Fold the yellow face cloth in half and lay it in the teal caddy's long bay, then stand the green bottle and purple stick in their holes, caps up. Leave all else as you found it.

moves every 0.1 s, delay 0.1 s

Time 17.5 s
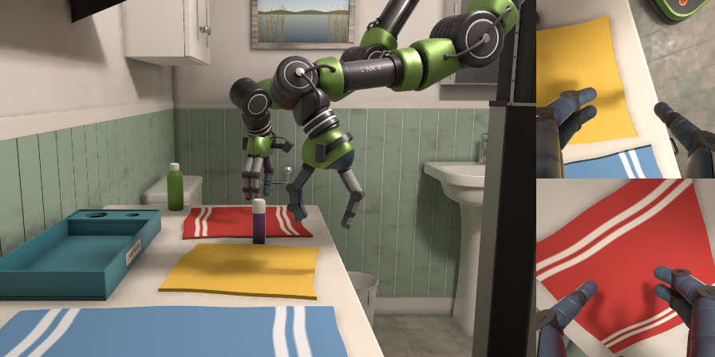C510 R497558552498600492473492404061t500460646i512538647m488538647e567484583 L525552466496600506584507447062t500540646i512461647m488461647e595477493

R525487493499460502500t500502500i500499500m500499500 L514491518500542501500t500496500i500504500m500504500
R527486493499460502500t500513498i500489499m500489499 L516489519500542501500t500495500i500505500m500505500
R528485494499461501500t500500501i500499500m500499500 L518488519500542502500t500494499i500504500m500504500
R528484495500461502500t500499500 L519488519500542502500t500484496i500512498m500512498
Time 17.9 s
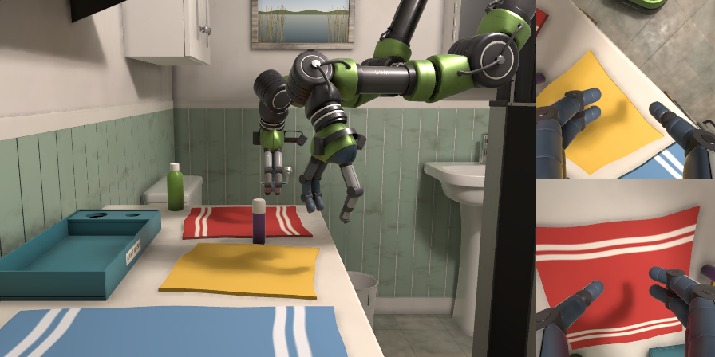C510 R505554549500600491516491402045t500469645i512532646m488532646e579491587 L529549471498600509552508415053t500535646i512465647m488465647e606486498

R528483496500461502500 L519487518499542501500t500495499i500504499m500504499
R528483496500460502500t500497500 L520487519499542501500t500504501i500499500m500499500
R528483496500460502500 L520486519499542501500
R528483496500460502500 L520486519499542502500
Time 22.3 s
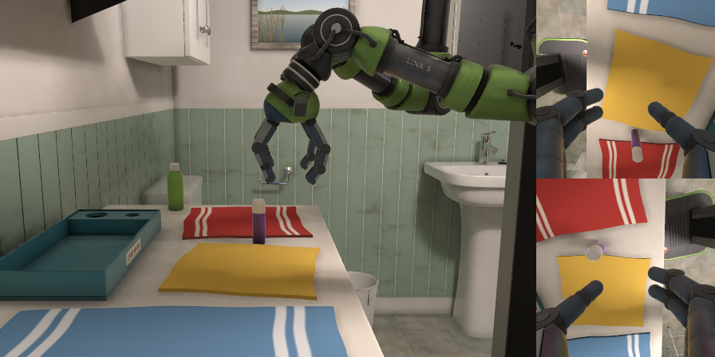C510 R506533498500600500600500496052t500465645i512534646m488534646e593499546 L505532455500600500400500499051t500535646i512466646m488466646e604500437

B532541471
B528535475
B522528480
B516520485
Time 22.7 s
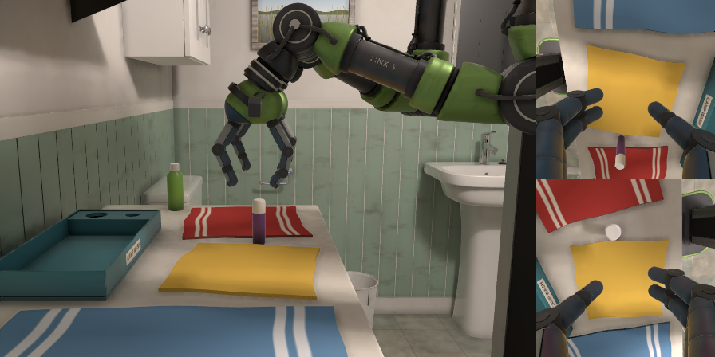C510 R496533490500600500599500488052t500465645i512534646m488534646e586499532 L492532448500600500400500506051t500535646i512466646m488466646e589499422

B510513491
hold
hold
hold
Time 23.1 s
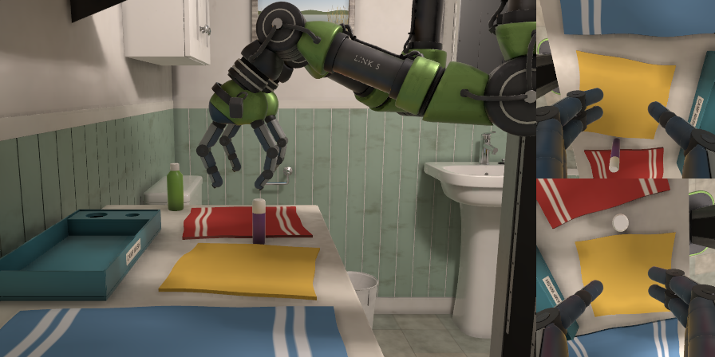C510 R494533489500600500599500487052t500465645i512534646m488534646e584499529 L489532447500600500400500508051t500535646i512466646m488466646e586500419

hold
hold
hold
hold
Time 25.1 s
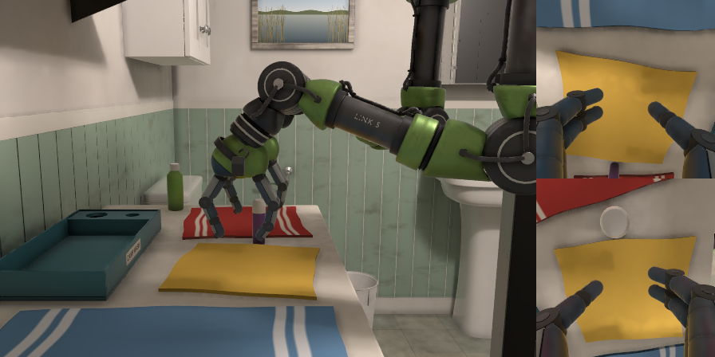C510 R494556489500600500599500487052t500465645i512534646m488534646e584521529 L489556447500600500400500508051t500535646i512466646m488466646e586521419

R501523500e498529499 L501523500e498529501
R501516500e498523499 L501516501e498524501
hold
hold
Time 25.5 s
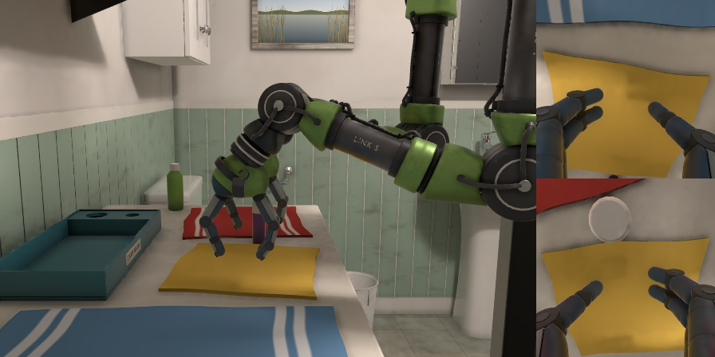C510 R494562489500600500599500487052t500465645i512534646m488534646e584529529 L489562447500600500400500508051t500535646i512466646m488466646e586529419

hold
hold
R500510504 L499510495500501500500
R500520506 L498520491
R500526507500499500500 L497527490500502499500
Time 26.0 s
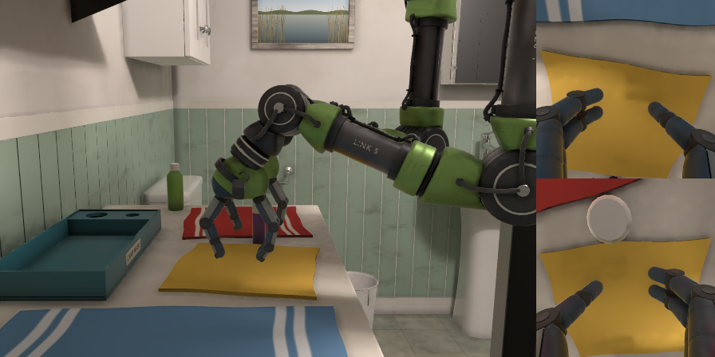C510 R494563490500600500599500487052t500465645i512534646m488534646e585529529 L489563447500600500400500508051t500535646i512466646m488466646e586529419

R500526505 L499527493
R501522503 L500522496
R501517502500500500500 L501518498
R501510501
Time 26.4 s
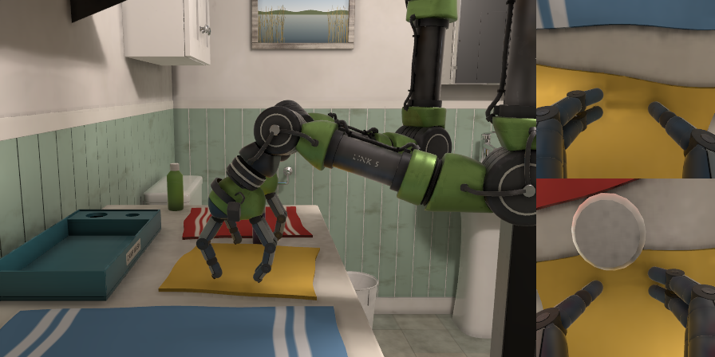C510 R494571491500600500599500488052t500465645i512534646m488534646e586529530 L488571444501600500400501510051t500535646i512466646m488466646e587529419

R501505500 L501506500
hold
Rt500504500i500496500m500496500 Lt500496500i500504500m500504500
Rt500505500m500495500 Lt500495500i500505500m500505500
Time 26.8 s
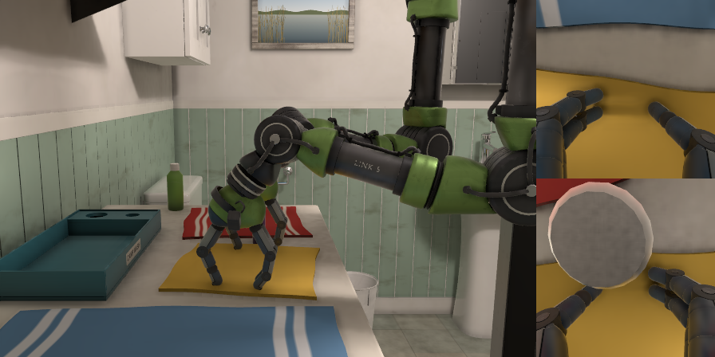C510 R494573491500600500599500488052t500465645i512533646m488534646e586529530 L488573444500600500400500510051t500535646i512466646m488466646e587529419

Ri500496500 Lt500495500
Rt500505500i500496500m500495500 Lt500495500i500505500m500504500
Rt500505500i500496500m500495500 Lt500495500i500504500m500504500
Rt500505500i500496500 Lt500495500i500504500m500504500
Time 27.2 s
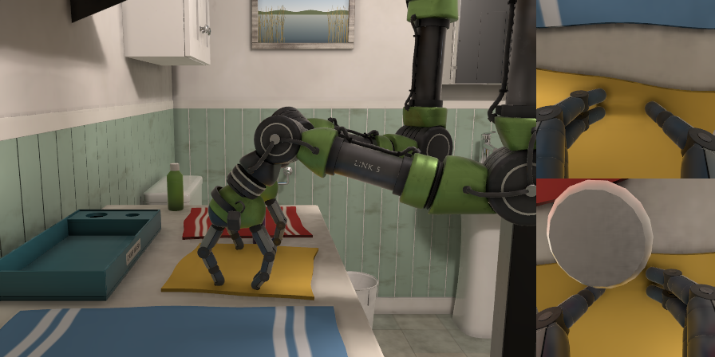C510 R494573491500600500599500488044t500469645i512530646m488530646e586529530 L488573444500600500400500510042t500530646i512471646m488470646e587529419

Rt500505500i500496500m500495500 Lt500495500i500504500m500504500
Rt500505500i500496500m500495500 Lt500495500i500504500m500504500
Rt500505500i500496500m500495500 Lt500495500i500504500m500504500
Rt500505500i500496500m500495500 Lt500494500i500504500m500504500
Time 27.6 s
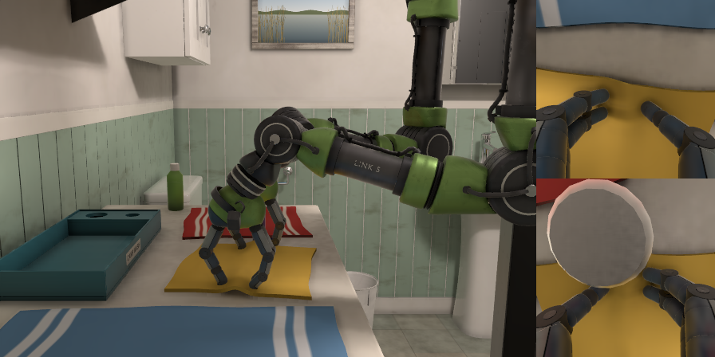C510 R494573491500600500599500488035t500474645i512527646m488526647e586529530 L488573444500600500400500510034t500525646i512474646m488473646e587529419

Rt500505500i500496501m500495500 Li500504500m500504500
Rt500505500i500496501m500495500 Lt500494499i500504500m500504500
Rt500505500i500496500m500495500 Lt500494499i500505500m500504500
Rt500505500i500495500m500495500 Lt500495500m500504500
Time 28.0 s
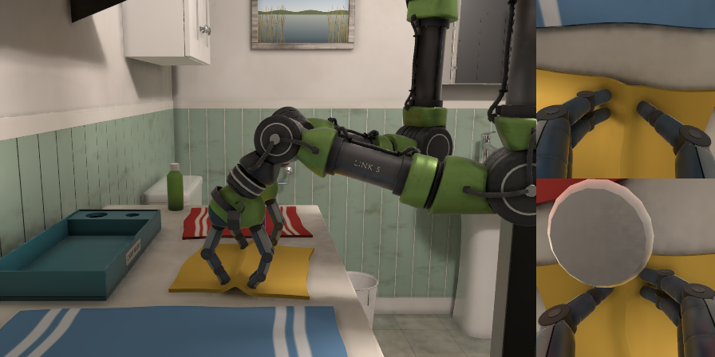C510 R494573491500600500599500488026t500479645i512523647m488522647e586529530 L488573444500600500400500510025t500519645i512477646m488477646e587529419

Rt500505500i500495500m500495500 Lt500496500i500505500m500504500
Rt500505500m500495500 Lt500496500i500505500m500504500
Rt500505500i500495500m500495500 Lt500495500i500505500m500504500
Rt500505500i500495500m500495500 Li500505500m500504500
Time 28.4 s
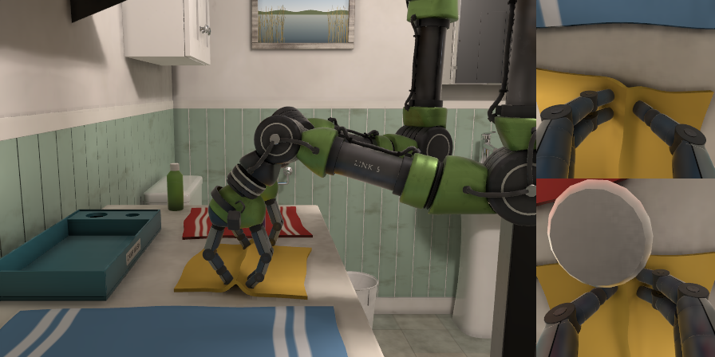C510 R494573491500600500599500488017t500484646i512518646m488518647e586529530 L488573444500600500400500510017t500515645i512480647m488480646e587529419

Rt500505500m500494500 Li500505500m500504500
Ri500495500m500494500 Li500506500m500504500
Ri500495500 Lt500498500i500506500m500504500
Rt500501499 Li500506499m500504500
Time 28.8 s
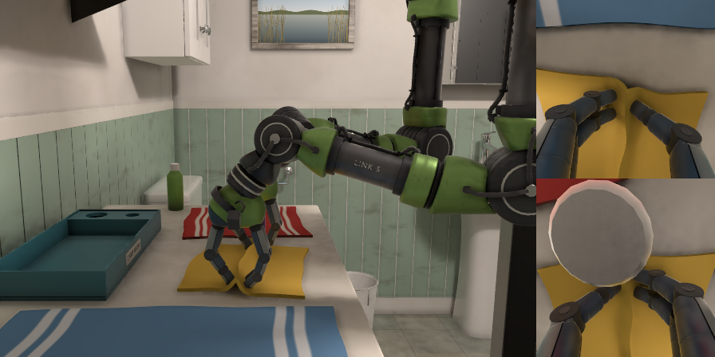C510 R494572491500600500599500488010t500487646i512514646m488514647e586529530 L488573444500600500400500510011t500512645i512484647m488484646e587529419

Rt500507497i500497499m500495498 Li500506500m500505500
Rt500516493i500491496m500488495 Lm500505500
Rt500522489i500486493m500483492 Lt500499500i500502500m500502500
Rt500517491i500489495m500486494 Lt500489495i500508496m500507497
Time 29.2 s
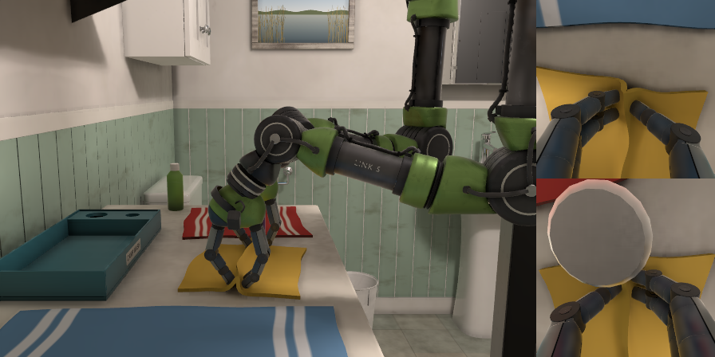C510 R494573491500600500599500488002t500491644i512510645m488510646e586529530 L488573444500600500400500510007t500512646i512488647m488487647e587529419

Rt500515493i500491497m500488495 Lt500481490i500514493m500513494
Rt500514493i500492497 Lt500481490i500514493m500513494
Rt500513494m500489496 Lt500485493i500512495m500511495
Lm500511496
Ri500493497
hold
Rt500512494m500490496
R501499501i500493498 L501499500
R501490501 L501489500t500486494i500511496m500510496
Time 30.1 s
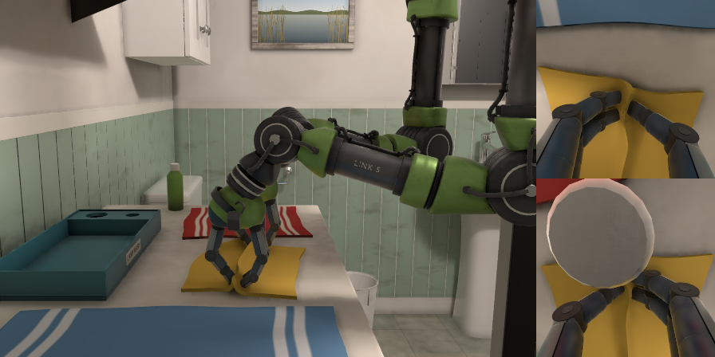C510 R494573491500600500599500488002t500491644i512509645m488510646e586529530 L488573444500600500401500510002t500508644i512490646m488489646e587529419

R501478500 L501477500500499501500
R501465500500500501500 L501465500
R502457500t500512495 L502457500500498502500t500487494i500511496m500509496
R502447500501500503500i500494498 L502447500500498503500t500488494i500510496
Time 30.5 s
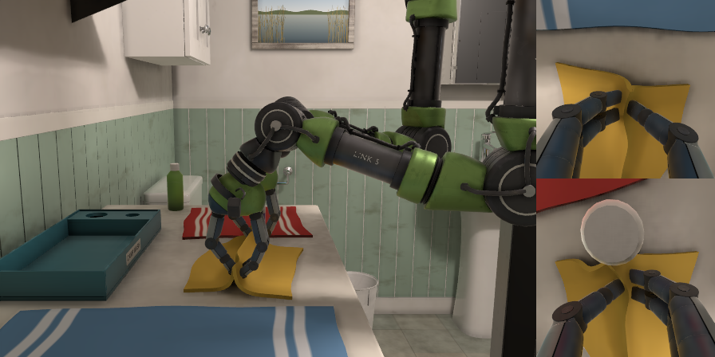C510 R494564491499600500599501488002t500491644i512509645m488510646e585529530 L488565444499600500400499509002t500508644i512489646m488489646e587529419

R501438500501500505500t500511495 L502437499501498505500t500489495m500508497
R501430500501500506500m500491497 L501430499501497506500i500509496
R500426500501500505500t500510495i500495498 L500426499501497506500t500490495
R496426501501500505500t500510496m500492497 L496426500500496505500i500508497m500507497
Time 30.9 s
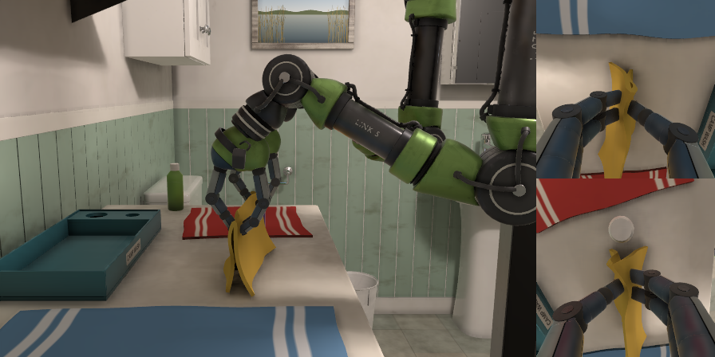C510 R494544491494600501599506488002t500491645i512510645m488510646e581529527 L488544444493600501400493506002t500508644i512489646m488489646e583529420

R488429501501500505500t500509496 L488428501500495505500
R471440502501499506500i500496498 L472439502500495506500
R453454503501498506500 L456453503500495507500m500508497
R438474504501498506500t500509496m500493497 L443473503500497506500t500489495i500509497
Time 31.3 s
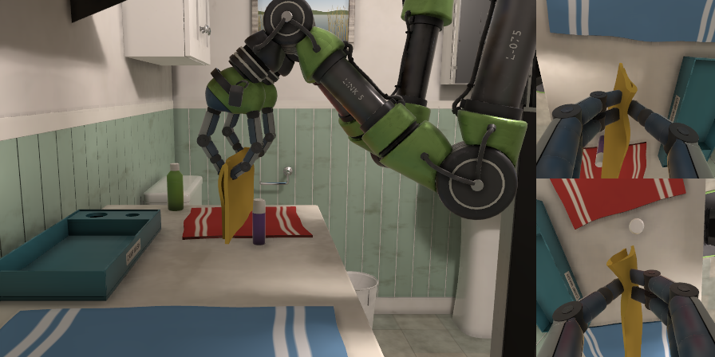C510 R486524492488599501599512489002t500491645i512510645m488510646e568527520 L481524445487599501401487501002t500508644i512489646m488489646e568528425

R429490505501497506500 L435489503500498506500
R426501506500497506500 L431501503500499506500
R425506505500497506500m500492498 L429506504500500506500
R425508505500497506500t500510495i500495498m500492497 L429508504500500506500
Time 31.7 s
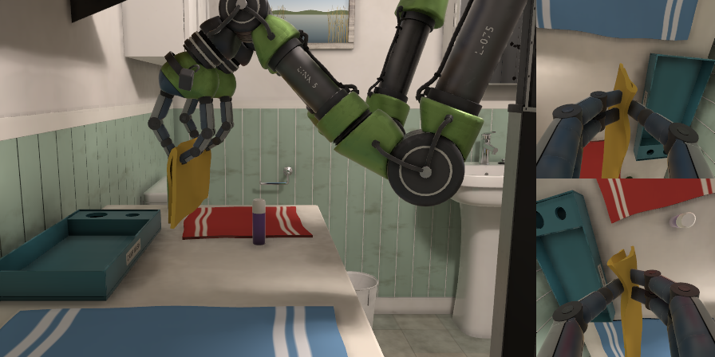C510 R463523493483598502598518492002t500491645i512510645m488510646e554523517 L460522446482598500402482500002t500508644i512490646m488489646e553523428

R425510505500498507500 L429509504500500506500t500490495
R424510505500498507500 L429509504500501506500i500508497
R424511505500497507500t500510496 L428510504500501506500
R424510505500497506500 L428510504500501507500t500490496
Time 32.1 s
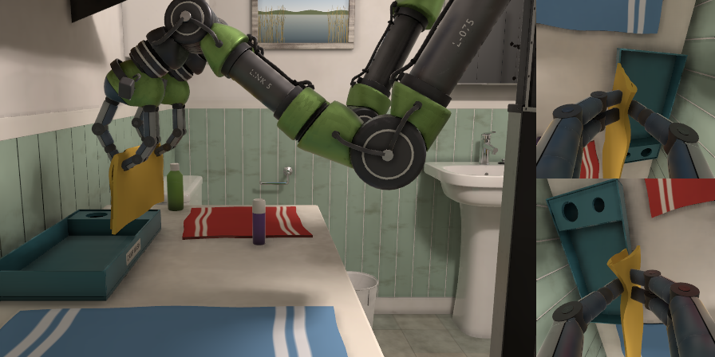C510 R439526495477597502597523494002t500491645i512510645m488510646e542517516 L437525447477597500403477501002t500509644i512490646m488489646e541517430

R424510505500497506500 L428510504500501507500
R425510505500497506500 L430510504500501507500
R427510505500497506500t500509496 L432509504500501506500m500507498
R436509505500498506500i500496499 L440508503500500506500
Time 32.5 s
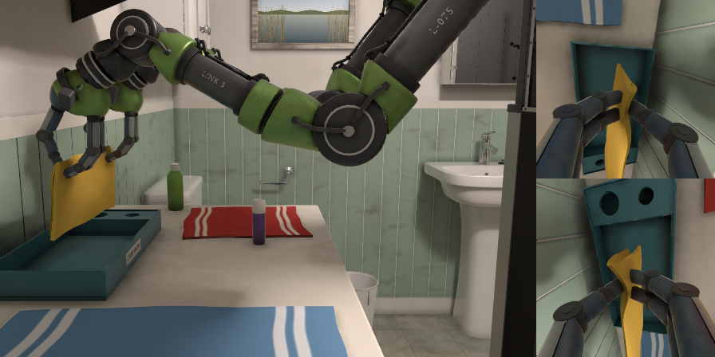C510 R415529496472596501596528498002t500491645i512510645m488510646e528507515 L414528449471596500404471502002t500509645i512490646m488489646e527508432

R448507504500498505500m500493498 L451506503t500491496i500507497m500506498
R467504503t500508496 L469504502
Lt500492497i500506498
Lm500505498
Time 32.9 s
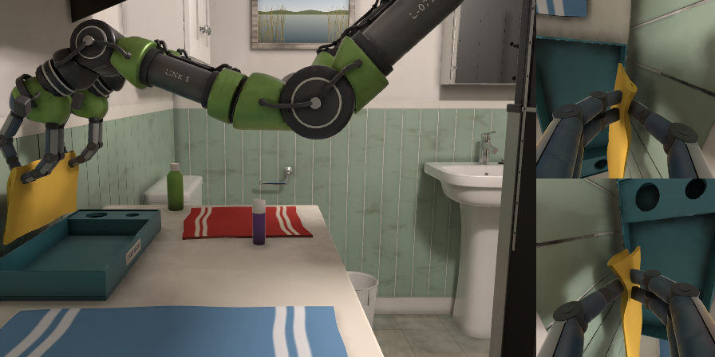C510 R401531497469595501595531499002t500491645i512510645m488510646e519500515 L401530450468595500405468501002t500509645i512490646m488489646e519501433

Rt500508497i500497499m500494498
R501500500 L501500499
Lt500493497i500506498
Lt500494497i500505498m500504498
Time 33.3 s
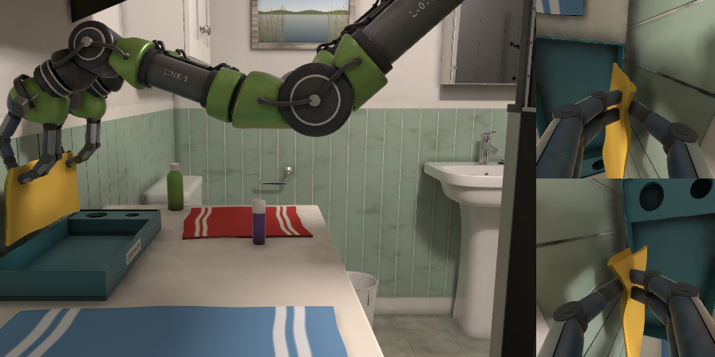C510 R401531497468595501595532499002t500491645i512510645m488510646e519499515 L401530449468595500405468501002t500509645i512489646m488489646e519501433

Rt500507497 Lm500504499
Ri500498499m500495498 Lt500494498
Rt500506497
Ri500498500 Lt500493497i500506498m500505498
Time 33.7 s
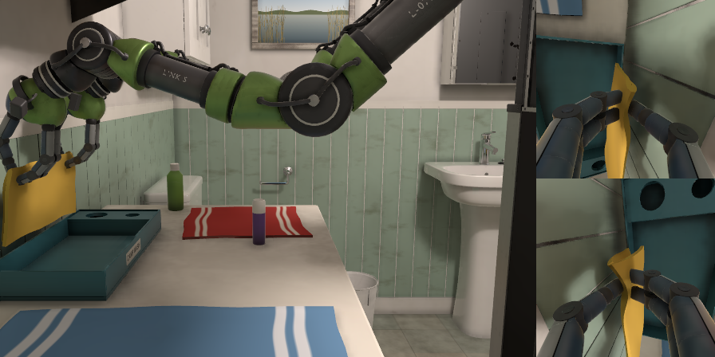C510 R401531497468595501595532499002t500491645i512510645m488510646e519500515 L401530449468595500405468501003t500509645i512489646m488489646e519501433

Rt500506498i500498500
Rt500507497 Lt500494497i500505498m500504498
Ri500497499m500494498 Lt500495498
Rm500495498 Li500504499m500503499
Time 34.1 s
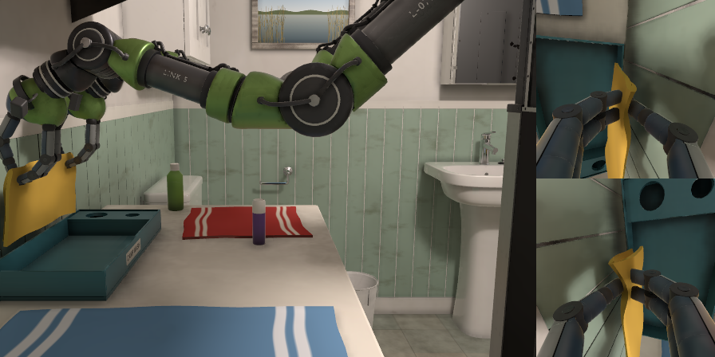C510 R401531497468595501595532499002t500491645i512510646m488510646e519500515 L401530449468595500405468501003t500509645i512489646m488489646e519501433

Rt500506497i500498499 Lt500494498i500505499m500504499
Rt500506498m500495499 Lt500493497i500505498
Rt500505498
Rt500506498 Lt500494498i500505498
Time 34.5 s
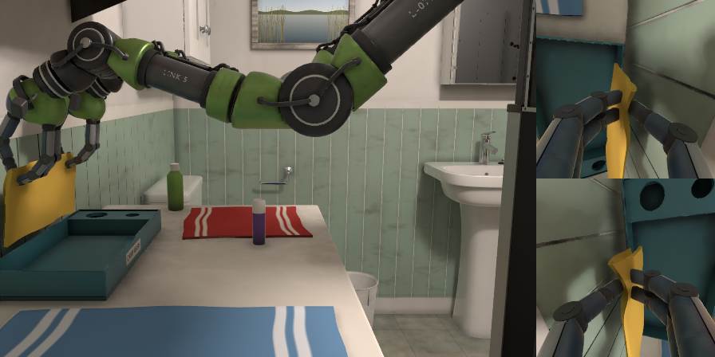C510 R401531497468595501595532499003t500491645i512510645m488510647e519500515 L401530449468595500405468501003t500509645i512489646m488488646e519501433

Lt500495498i500504499
Rt500505498i500499500
Rm500496499 Lm500503499
Rt500504498m500497499 Lt500496498
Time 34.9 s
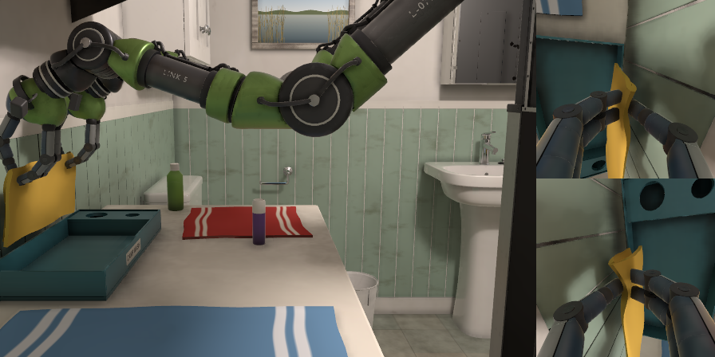C510 R401531497468595501595532499003t500491646i512510646m488510647e519500515 L401530449468595500405468501003t500509645i512489647m488488646e519501433

Rt500503499i500499500 Li500503498
Ri500500501 Li500503499
Rm500498499 Lt500496499m500502500
Rt500503499 Lt500495498i500504499m500503499
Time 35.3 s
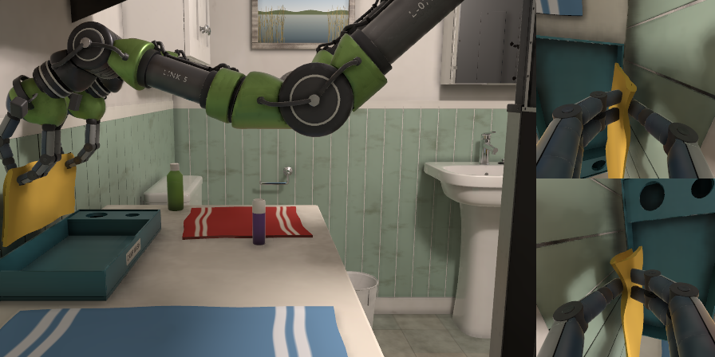C510 R401531497468595501595532499003t500490646i512511646m488511647e519500515 L401530449468595500405468501003t500509645i512489647m488488646e519501433

Lt500494498m500504499
Rt500502499 Lt500495498
Ri500500499 Lm500503499
Lt500496499i500503499
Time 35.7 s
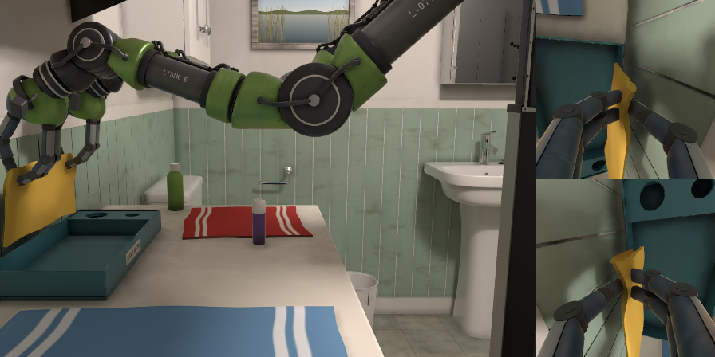C510 R401531497468595501595532499004t500490646i512511647m488511647e519500515 L401530449468595500405468501003t500509645i512489647m488489646e519501433

Ri500501500 Lt500497499m500502499
hold
Rt500503499i500499500m500497499
Lt500498499i500502499m500501499
